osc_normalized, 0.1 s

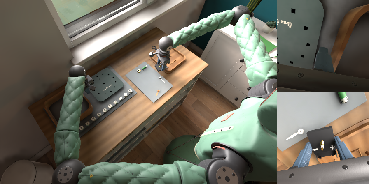R 663 -181 68, 0 1 -100, 92 -39 -1, 55. L 873 311 60, 0 0 -100, 8 100 0, 0. Base. Camera 303 452 968, 32 -36 -88, -73 -69 1

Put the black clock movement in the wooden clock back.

[0.023, -0.128, -0.004, 0.002, 0.002, -0.248, 0.18, 0.000, 0.000, 0.000, 0.000, 0.000, 0.000, 1.00, 0.000, 0.000, 0.000]
